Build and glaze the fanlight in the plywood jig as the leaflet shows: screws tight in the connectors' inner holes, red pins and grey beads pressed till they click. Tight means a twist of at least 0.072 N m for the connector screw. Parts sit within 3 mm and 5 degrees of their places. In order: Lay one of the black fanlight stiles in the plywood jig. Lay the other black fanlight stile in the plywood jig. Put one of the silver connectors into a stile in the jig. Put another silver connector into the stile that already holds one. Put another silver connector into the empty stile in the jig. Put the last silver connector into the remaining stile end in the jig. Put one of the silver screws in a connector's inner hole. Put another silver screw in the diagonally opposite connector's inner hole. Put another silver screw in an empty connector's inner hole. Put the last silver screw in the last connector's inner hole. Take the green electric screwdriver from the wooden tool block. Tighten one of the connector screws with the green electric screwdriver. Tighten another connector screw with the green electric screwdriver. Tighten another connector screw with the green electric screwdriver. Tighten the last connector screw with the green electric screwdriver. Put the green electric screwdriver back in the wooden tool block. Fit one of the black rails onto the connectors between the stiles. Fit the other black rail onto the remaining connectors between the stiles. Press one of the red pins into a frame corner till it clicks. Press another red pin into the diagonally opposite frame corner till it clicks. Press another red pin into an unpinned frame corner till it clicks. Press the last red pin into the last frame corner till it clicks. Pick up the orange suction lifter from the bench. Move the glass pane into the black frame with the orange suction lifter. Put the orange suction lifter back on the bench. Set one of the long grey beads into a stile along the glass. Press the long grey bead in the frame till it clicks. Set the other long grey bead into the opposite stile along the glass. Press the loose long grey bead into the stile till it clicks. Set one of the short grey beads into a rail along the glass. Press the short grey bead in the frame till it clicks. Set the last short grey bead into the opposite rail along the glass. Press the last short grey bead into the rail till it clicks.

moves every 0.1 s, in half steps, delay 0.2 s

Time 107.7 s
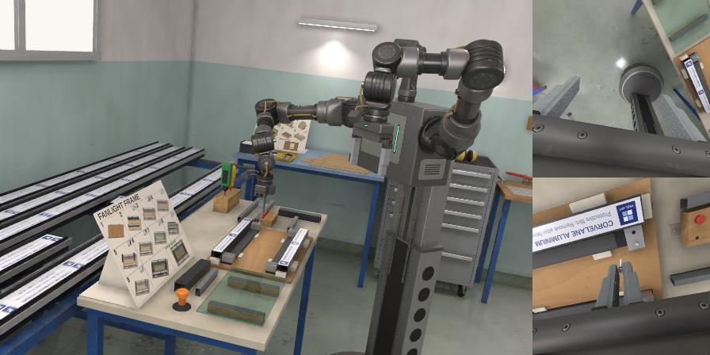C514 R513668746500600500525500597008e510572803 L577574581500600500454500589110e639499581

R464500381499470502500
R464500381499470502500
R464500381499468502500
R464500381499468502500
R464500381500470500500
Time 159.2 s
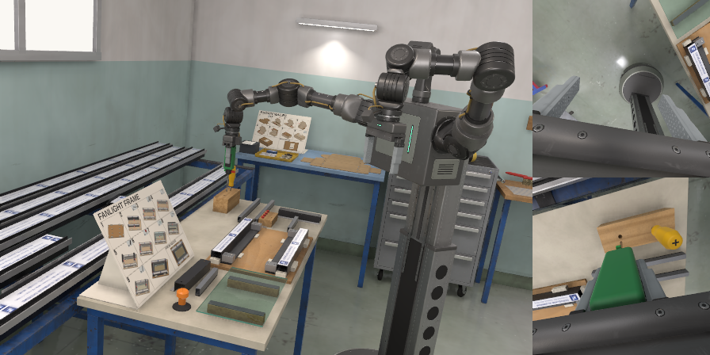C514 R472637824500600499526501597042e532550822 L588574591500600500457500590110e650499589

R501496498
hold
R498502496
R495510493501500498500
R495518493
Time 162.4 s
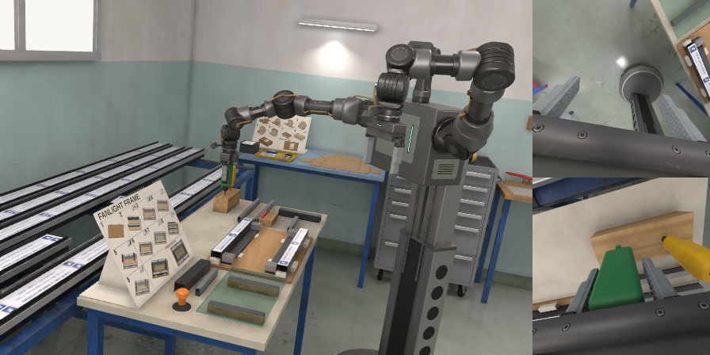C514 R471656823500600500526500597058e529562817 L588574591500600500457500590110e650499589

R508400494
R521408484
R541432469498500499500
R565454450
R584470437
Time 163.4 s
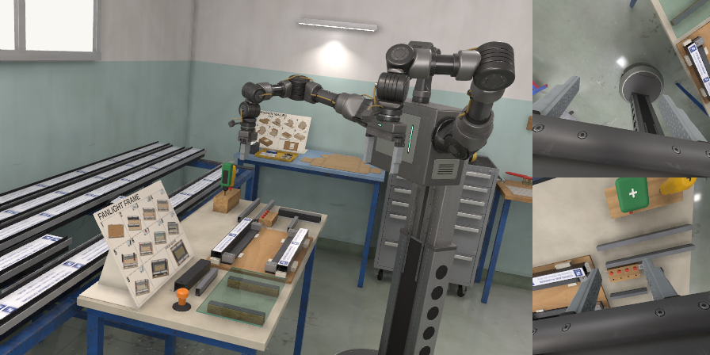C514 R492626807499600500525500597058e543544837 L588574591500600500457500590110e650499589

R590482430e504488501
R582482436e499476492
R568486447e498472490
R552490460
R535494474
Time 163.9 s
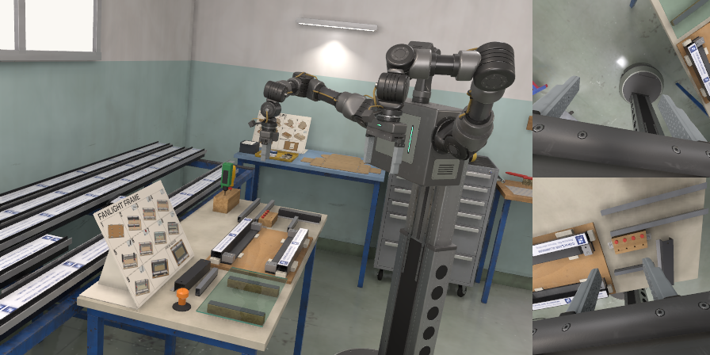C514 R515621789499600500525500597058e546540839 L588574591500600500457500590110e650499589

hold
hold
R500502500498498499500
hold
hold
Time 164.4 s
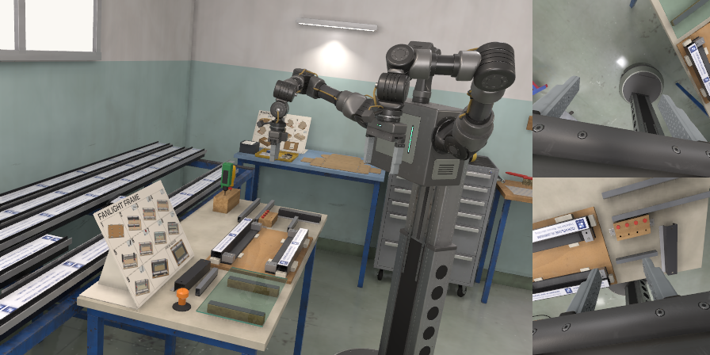C514 R522619784500600500525500597058e545537838 L588574591500600500457500590110e650499589

hold
B503500505
B508500514
B514500525
L497504495 B520501534
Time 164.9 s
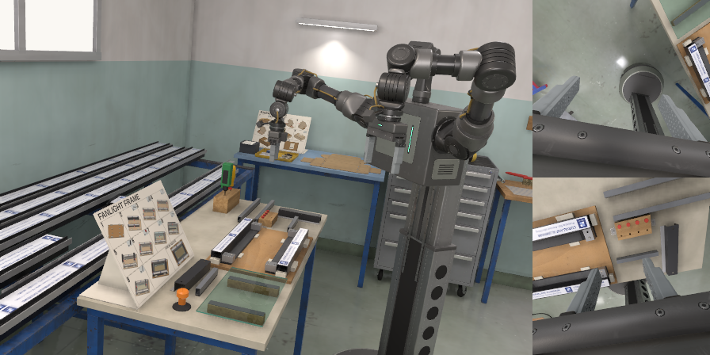C514 R521619783500600499524501597058e545537837 L589574590500600500456500590110e650499589

R495500493 B526501544
R496500492 B531501551
L501502496 B535502559
L503500497 B539503566
B543503572
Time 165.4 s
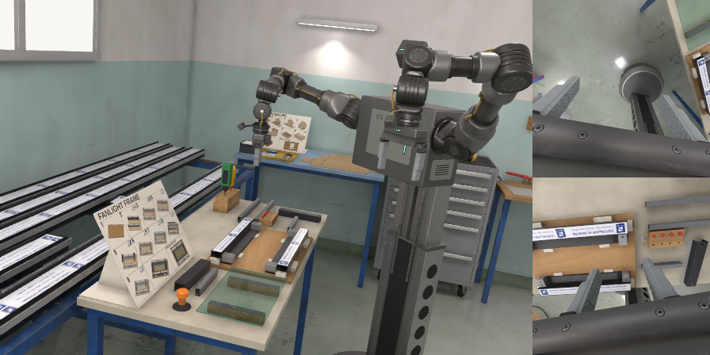C514 R502619754500600499509501600058e520537815 L598574574500600500443500582110e659499583

B544503573
R501500496 B547504577
B548504579
B549504579
B548504578
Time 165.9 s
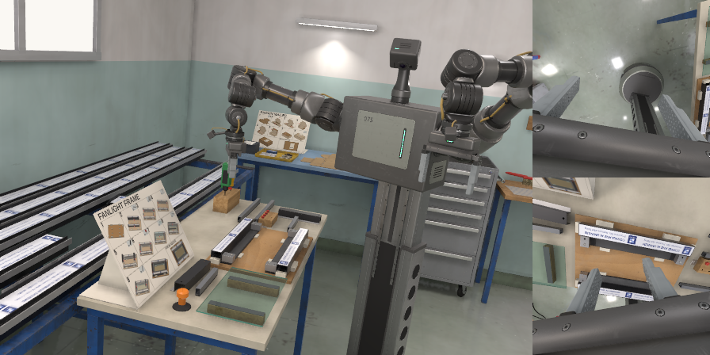C514 R480620696501600499480501598058e481537761 L623574550500600500422500563110e678499576

B547504577
B546504574
B543503569
R502498501 B540503563
B536503558
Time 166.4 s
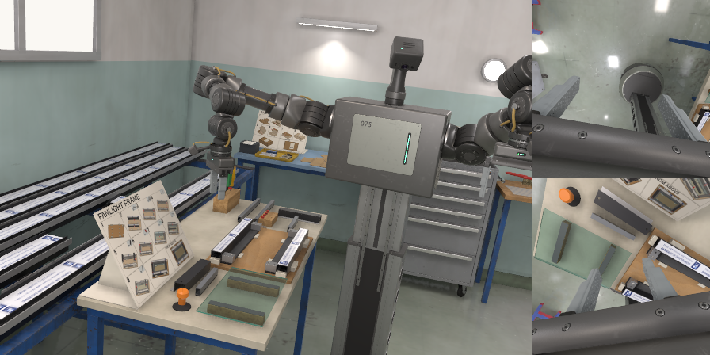C514 R476620629501600500452500588058e457537692 L655574533500600500407500538110e701499574

B531502551
R500498506 B527502542
L499498504 B522501534
B516501525
B510501516
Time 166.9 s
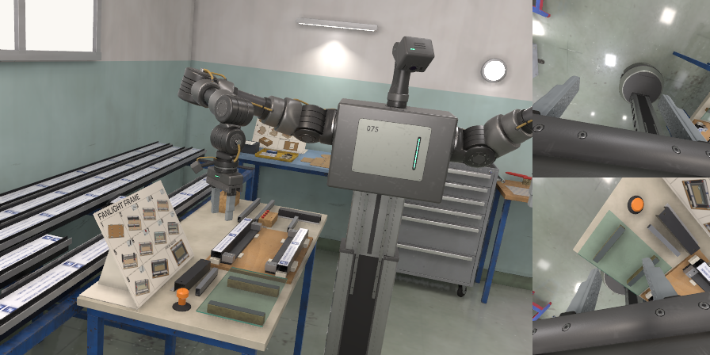C514 R484619585500600500436500577058e453537639 L679574527500600500402500518110e716499576

R498500506 L496496505 B504501508
B500501500
B499501494
B500501487
B500501479
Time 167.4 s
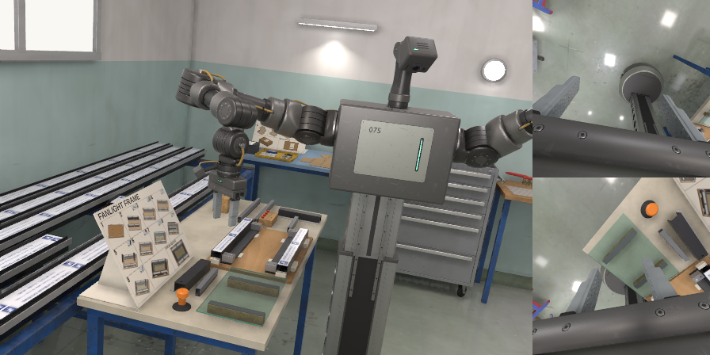C514 R485620578500600500433500575058e454537628 L682574526500600500401500515110e719499576

R498500499 L498502496 B500501472
B500501466
R497500503 B500501460
L497498503 B500501454
B500501449
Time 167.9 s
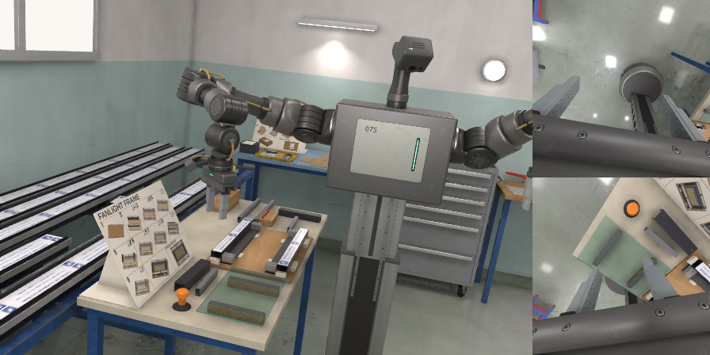C514 R478619591500600500441500581058e451537642 L668574519500600500403500525110e711499567

R499500502 L498500499 B500501444
B500501440
B501501434
R500500503500502500500 B501501431
B501501427
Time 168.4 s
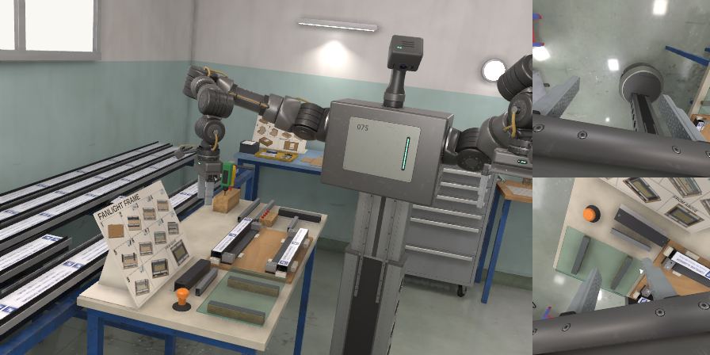C514 R466619621500600500459500591058e451537674 L637574510500600500411500545110e690499549

L499500502 B500501423
B500501421
B501501419
B501501418
B501501416
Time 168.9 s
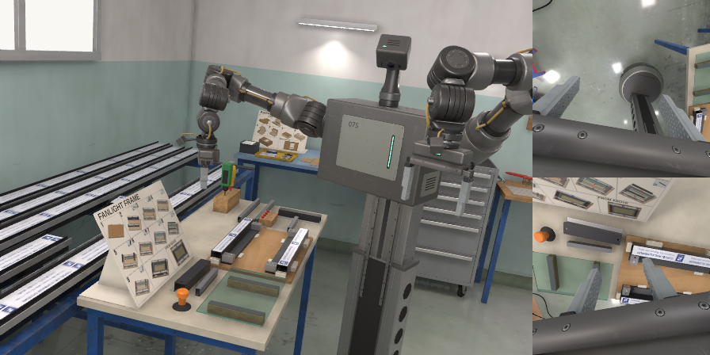C514 R461620664500600500488500599058e462537718 L593574508500600500427500568110e656499531

B501501416
B501501416
B501501416
B501502418
B501502418
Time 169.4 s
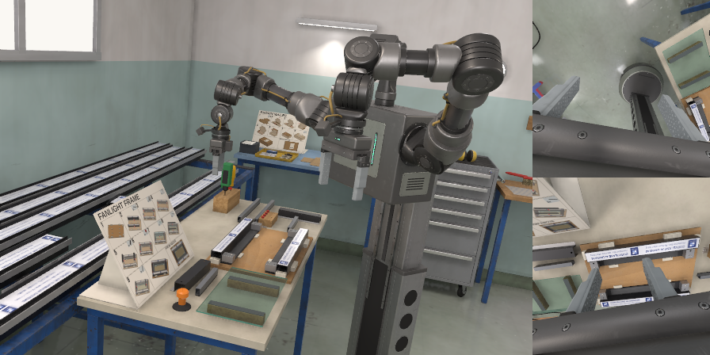C514 R470620711500600499520500598058e488537762 L546574522500600500452500588110e613499523

B501502421
B501502424
B502502426
B502502430
B501502432
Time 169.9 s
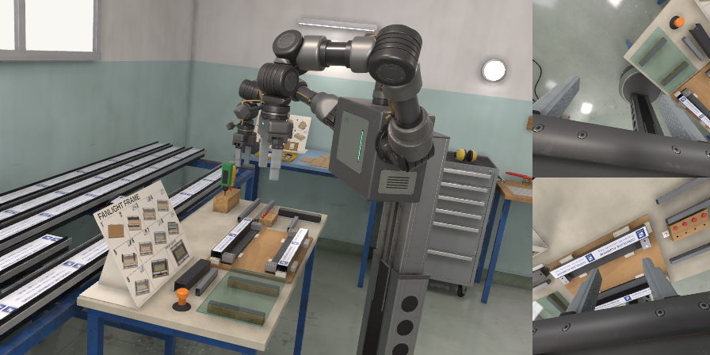C514 R492620750500600499548500587058e525537795 L508574547500600500481500598110e571499529

B501502437
L503498500 B502502443
B502502448
L501500496 B502502452
B502502458
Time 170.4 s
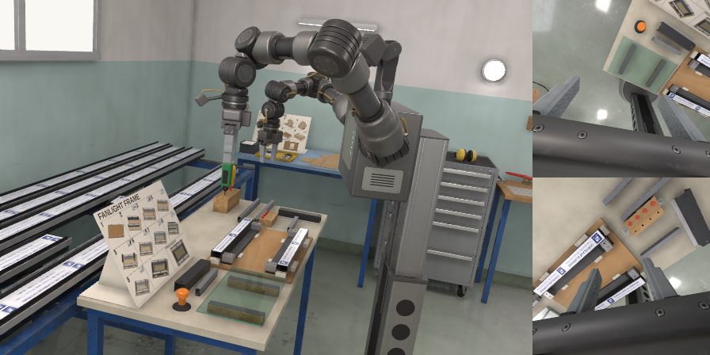C514 R517620776500600499568501573058e560537812 L484574575500600500505500600110e540499542

R498498499 B502502464
B501502469
R498500499 B501503476
L501500498 B501503483
R498500496500498500500 L501500496 B501503490
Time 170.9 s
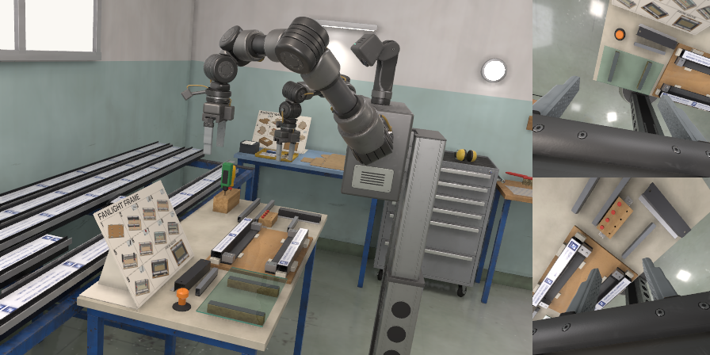C514 R535619788500600499578500563058e584537818 L473574594500600500519500598110e523499554

hold
R498498499
hold
hold
hold
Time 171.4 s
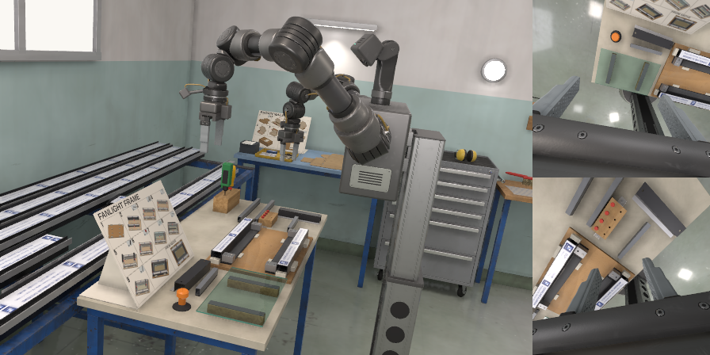C514 R537619790500600499579501562058e589537818 L471574597500600500522500598110e519499557

L496524507500512500460 B500500500
L494554513500524500460
L489586519500538500460
L485604527500546500460
L484616531500552500460
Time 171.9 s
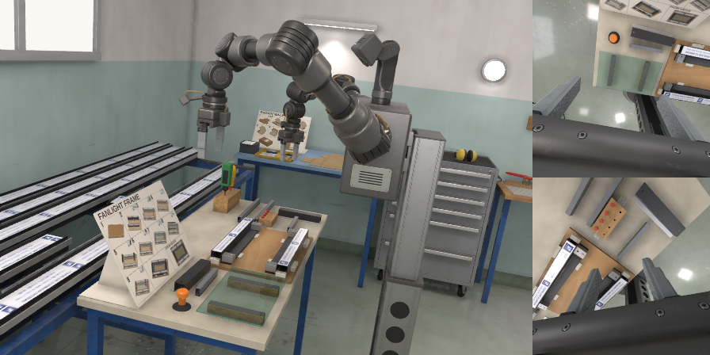C514 R538619790500600499579501562058e589537818 L471581599500600500532500595100e517502557

L486618532500554500473
L487616531502554501500e444580513
L487616531502554501500e446586515
L486618530502552501500e449592517
L486618530502554501500e453588528
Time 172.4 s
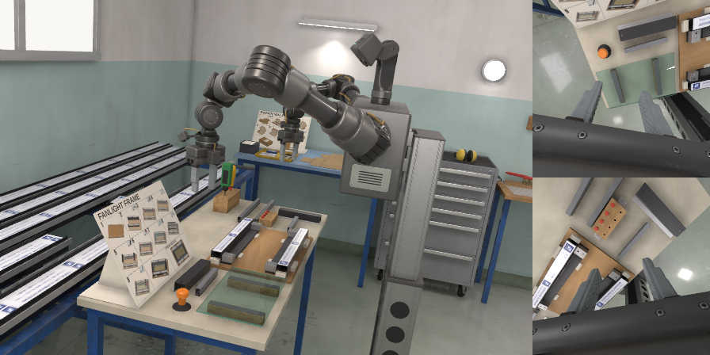C514 R537619790500600499579501562058e589537818 L467610606501600500571500570052e504517561

L486618530502554501500
L484618531500554503500e462586536
L486618532499554502500e465588541
L486616532500552500500e470584548
L484618531502554501500e476582550
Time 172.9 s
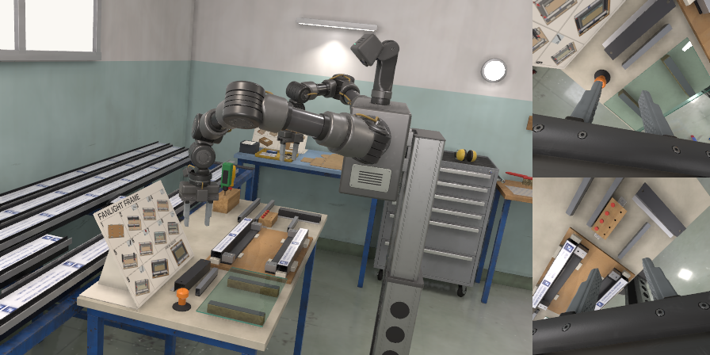C514 R537619790500600499579501562058e589537818 L463640614500600500595500530052e492538568

L484616528502552501500e481586544
L485610527500550503500e487582547
L488596527502544501500e492572543
L490574521502534501500e496562533
L493552515499524502500e501548524
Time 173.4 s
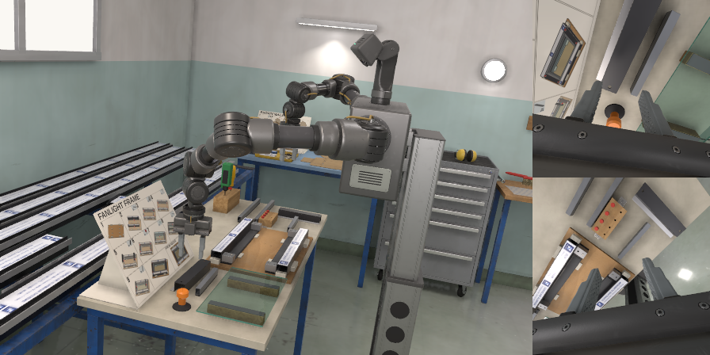C514 R537619790500600499579501562058e589537818 L460670622500600500599500486052e486560580

L495526506499514502500e502528510
L499508502e502510501
L500500500502500501500
hold
hold
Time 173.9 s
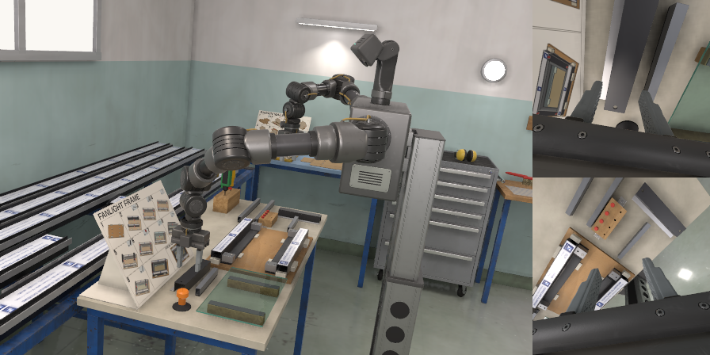C514 R537619790500600499579501562058e589537818 L458679624500600499596500471052e486570586

L500514506
L503528513
L504542511
L500544506
L502540501
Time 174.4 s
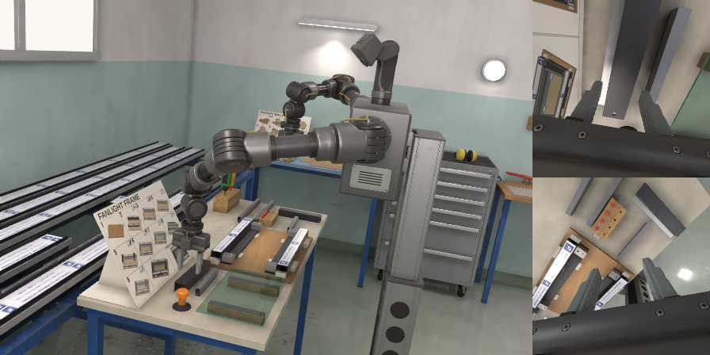C514 R537619790500600499579501562058e589537818 L459682626500600500596500471052e486572587

L500528500
L501514498
L500504500
L500500500
L500500500500500500460
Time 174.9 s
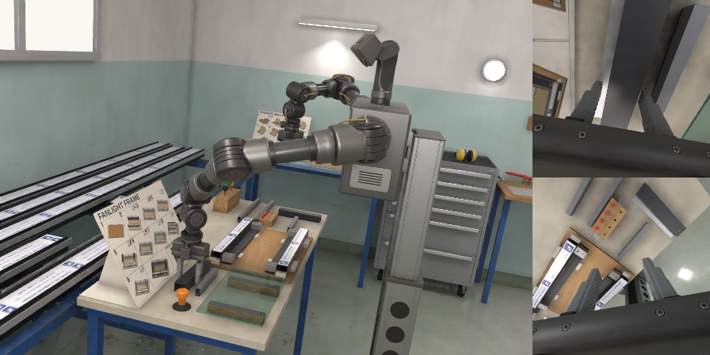C514 R537619790500600499579501562058e589537818 L459690626500600500596500471052e487579590

L500500500500500500460
L500500500500500500460
L501500498500500500460
L500500500500500500490
L500500500500498500490
L500500500500500500490
L501500498500500500500
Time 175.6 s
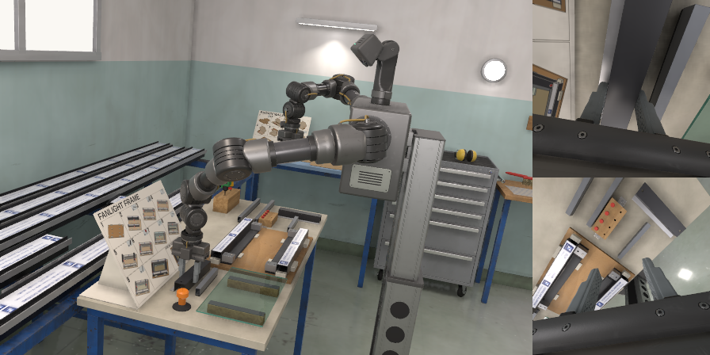C514 R537619790500600499579501562058e589537818 L459690626500600500596500471038e487579590

hold
hold
L500500500
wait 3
L500476500
L500452500
L503440505500506500500e493450489
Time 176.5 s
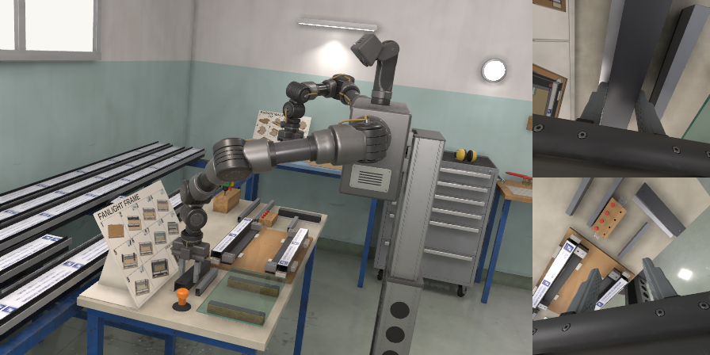C514 R537619790500600499579501562058e589537818 L459690626500600500596500471038e487579590

L513444513500512500500
L525444523500524500500
L534444534500538500500
L549456551501556498500
L564474567501572498500e496486530
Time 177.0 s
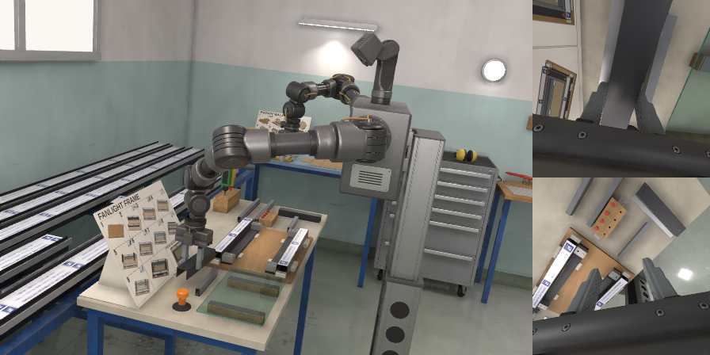C514 R537619790500600499579501562058e589537818 L461677628499600500593500463038e486569587

L575488579500584500500e495496553
L582496586500590500500e496498567
L583498588500592500500e499494580
L583500585500590497500e502496588
L574496577501582498500e506492580
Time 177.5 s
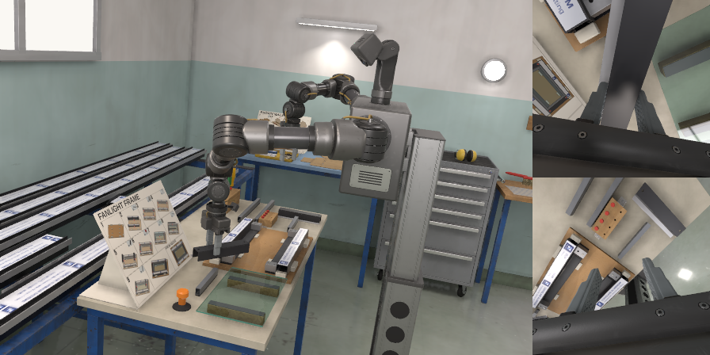C514 R537619790500600499579501562058e589537818 L477671645499600500552500415038e484564598

L562500563501568498500e508496572
L547500550500552500500
L536504535500540500500
L525512523501528498500
L517524514501518498500e504526514
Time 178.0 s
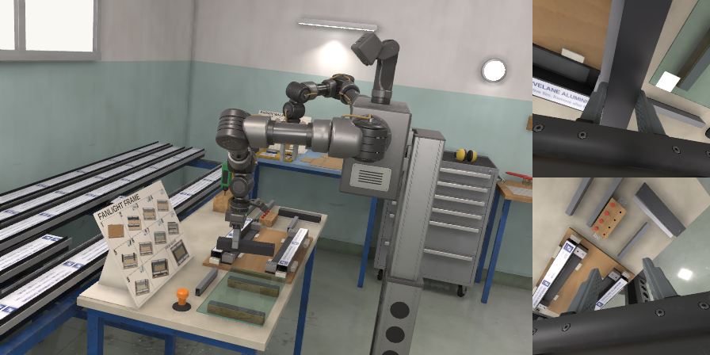C514 R537620790500600499579500562058e589537818 L494671663500600500489500401038e486563617

L508518506e504526508
Le502514501
L500498500
L500500500
hold
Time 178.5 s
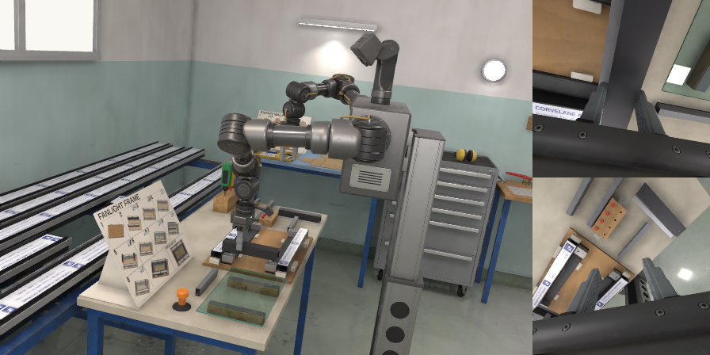C514 R537619790500600499579501562058e589537818 L498675667500600500475500403038e487566621

L500500500500500503500
L498500499500502506500
L500502497502502507500
L501506498
L504508498
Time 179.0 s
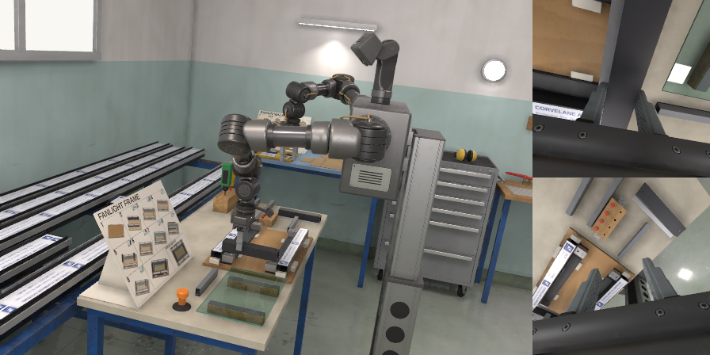C514 R537619790500600499579501562058e589537818 L498675667498600500474500403038e487567621

L505506497
L505504497498500499500
L504506498
L502508501498500496500
L500508500498500493500
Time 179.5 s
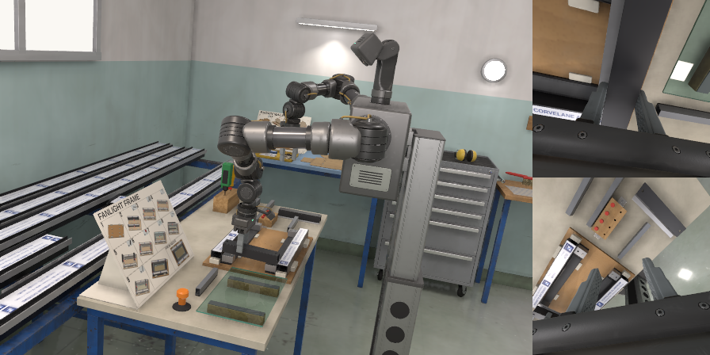C514 R537619790500600499579501562058e589537818 L498677667496600501474500403038e487568621

L498510499498500493500
L498510499
L499510502
L500510500
L500512500e501520493
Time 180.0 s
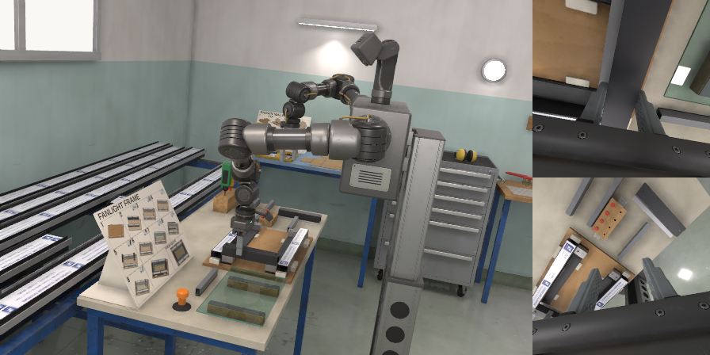C514 R537619790500600499579501562058e589537818 L498679667500600500474500403038e487570621

L500512500e502528491
L500510500
L501510498
L501512498
L500512500
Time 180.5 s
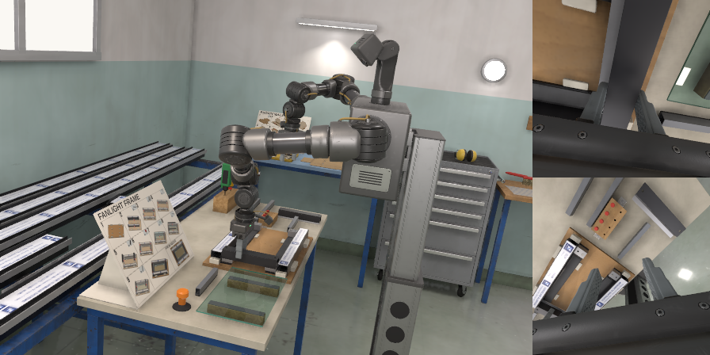C514 R537619790500600499579501562058e589537818 L498682667500600499474499403038e488575620

L500510500
L500510500
L500510500
L500498500
hold
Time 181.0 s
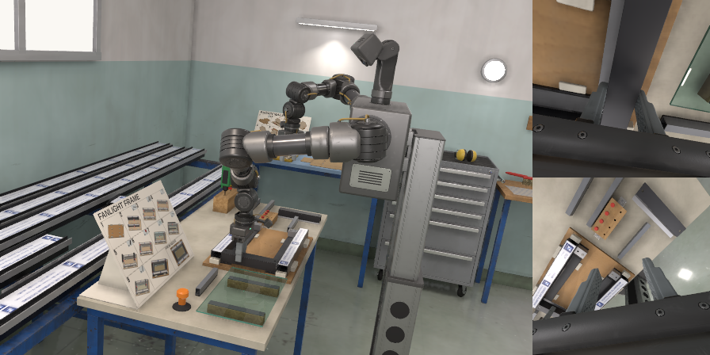C514 R537619790500600499579501562058e589537818 L498685667500600500474500403038e488577621

hold
hold
hold
hold
L500500500500500500510
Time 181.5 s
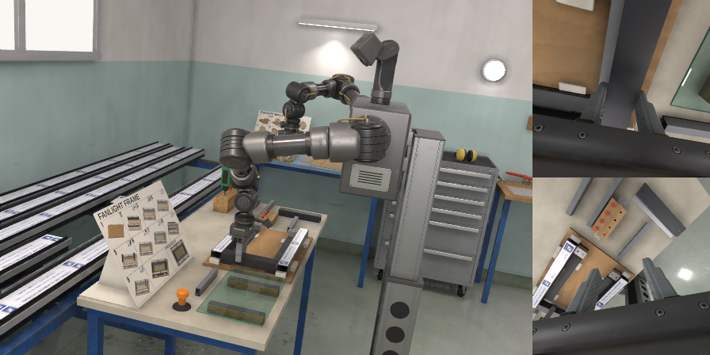C514 R537619790500600499579501562058e589537818 L498685667500600500474500403038e488577620

L500500500500500500509
hold
hold
R500500500500500500494
R503512505500496500500 L501484498
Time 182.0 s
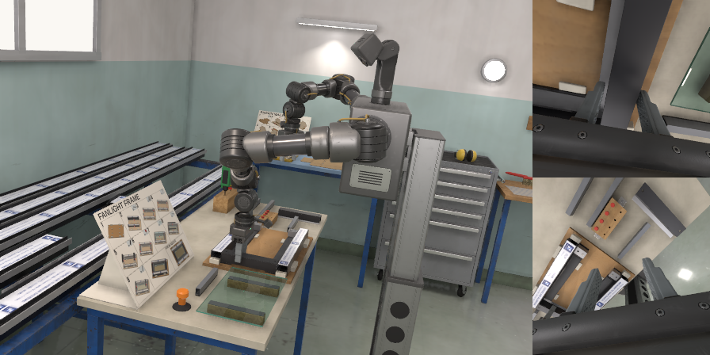C514 R537619790500600499579501562058e589537818 L498685667500600500474500403047e488577621

R507534516500490500500 L501460498
R516560531500482500500 L499440486502496501500
R519582542500474500500 L496432468500492500503
R523596550502470501500 L493432440500486500500
R523602550502468501500 L493436415500480500500
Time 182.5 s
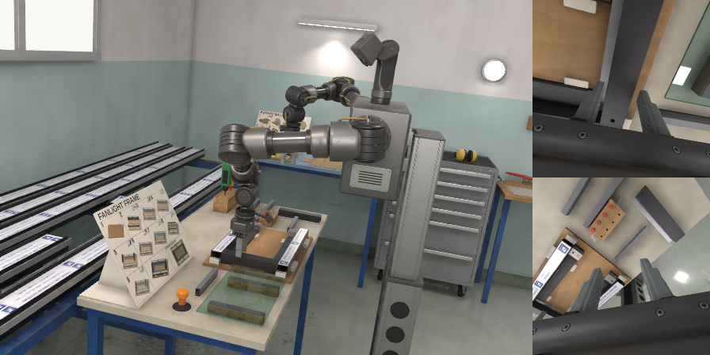C514 R538626793500600499575500567052e590541819 L498678666499600500475500403047e487572618

R523602550502468501500e522558508 L491438396500476500500e491444396
R523600550502468501500e522564508 L492440391498476499500
R524602552502468501500e517558504 L492438391500476497500
R525602555500468503500e513548500 L491438396500476497500
R522598552500468503500e506542500 L491438393498476499500
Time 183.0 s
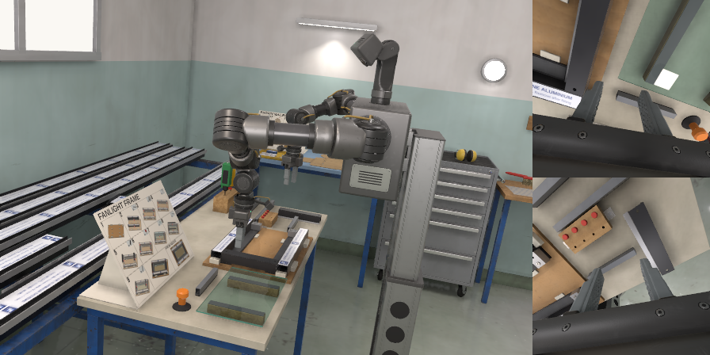C514 R544651806501600500554500584052e596555822 L496662645499600500492500400050e484559596

R520586545500472503500 L491438393498476499500
R516570534502478501500 L491440393500476500500
R512552526502484501500 L489438392500476500500
R504530514500490503500 L491440393498476499500
R502512507 L491438393498474499500e570462394
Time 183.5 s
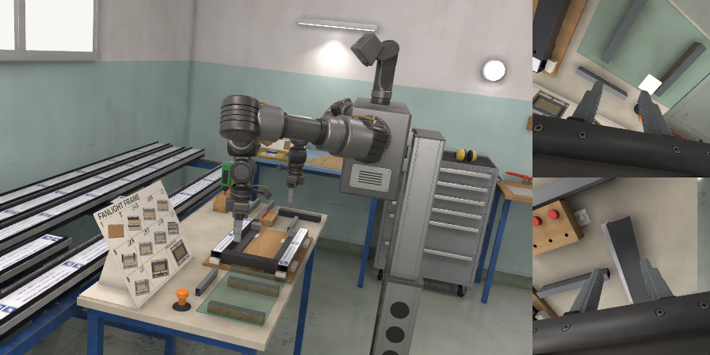C514 R550675818501600500531500595052e596565822 L494646618499600500513500401050e492546565

R499502502500498500500 L492438394498476499500e576466400
R500500500 L491438396500476500500e582478405
L490442400500476500500e579488418
L492448407498478499500
L493458424498484499500
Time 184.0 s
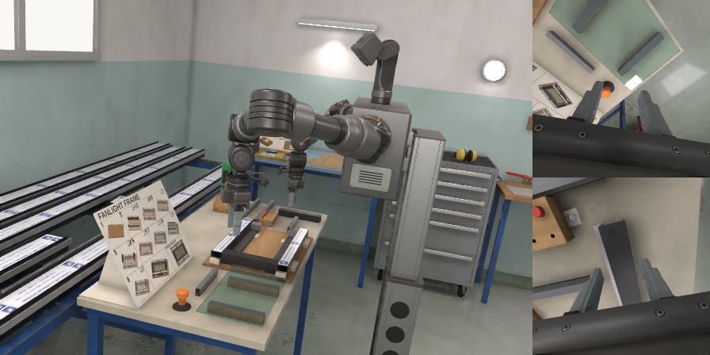C514 R550679820500600500526500597052e595566821 L492630591499600501534501406050e511538538

L494468445498488499500
L496480468497492500500
hold
L500498497
hold
